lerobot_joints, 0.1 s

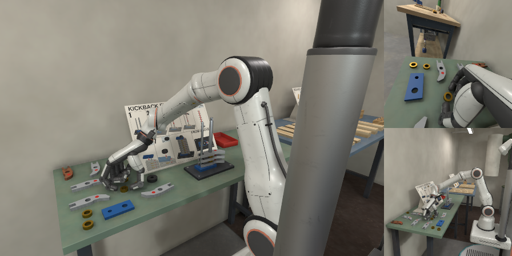R joints -7 14 106 26 70 -90, 530 217 -3, -29 12 -95, 49 87 -4, 22, tips 24 36 154, 24 96 155, 9 62 106, -14 57 94, -31 56 84. Torso joints 275. Base. Camera -155 380 451, 79 -53 -30, -55 -84 2
{"j1.pos": -6.9, "j2.pos": 14.4, "j3.pos": 105.8, "j4.pos": 25.7, "j5.pos": 69.6, "j6.pos": -90.4, "grip.pos": 16, "thumb_x.pos": 23.7, "thumb_y.pos": 35.9, "thumb_z.pos": 154.4, "index_x.pos": 24.1, "index_y.pos": 96.3, "index_z.pos": 154.8, "middle_x.pos": 8.9, "middle_y.pos": 61.8, "middle_z.pos": 105.5, "ring_x.pos": -13.7, "ring_y.pos": 56.7, "ring_z.pos": 93.9, "little_x.pos": -30.5, "little_y.pos": 55.6, "little_z.pos": 84.4, "t1.pos": 274.7, "forward.pos": 0.0, "left.pos": 0.0, "turn_left.pos": 0.0}

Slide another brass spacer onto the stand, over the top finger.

{"j1.pos": -6.9, "j2.pos": 14.6, "j3.pos": 106.0, "j4.pos": 25.5, "j5.pos": 69.5, "j6.pos": -90.3, "grip.pos": 13, "thumb_x.pos": 24.2, "thumb_y.pos": 39.9, "thumb_z.pos": 154.4, "index_x.pos": 24.1, "index_y.pos": 94.8, "index_z.pos": 156.8, "middle_x.pos": 8.9, "middle_y.pos": 61.9, "middle_z.pos": 105.7, "ring_x.pos": -13.7, "ring_y.pos": 56.7, "ring_z.pos": 94.1, "little_x.pos": -30.4, "little_y.pos": 56.0, "little_z.pos": 84.4, "t1.pos": 274.4, "forward.pos": -0.2, "left.pos": 0.0, "turn_left.pos": 0.0}
